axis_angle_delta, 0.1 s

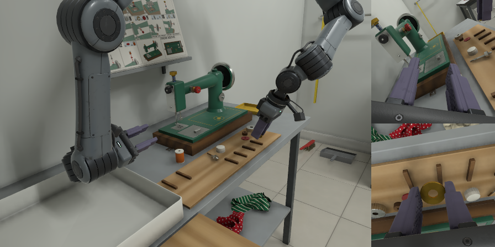R -22 -7 74, 42 7 -91, -7 100 5, 33. L 153 329 145, 1 -100 0, -72 -1 -69, 38. Base. Camera -427 745 449, 66 -66 -36, -72 -69 -7

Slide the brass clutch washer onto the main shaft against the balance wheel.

right position: 0.9 -3.9 2.9; rotation: 0.79 -0.02 0.62 8.1; gripper: 2.7
left position: 0.0 -0.1 0.0
base: 0.0 0.0 0.0
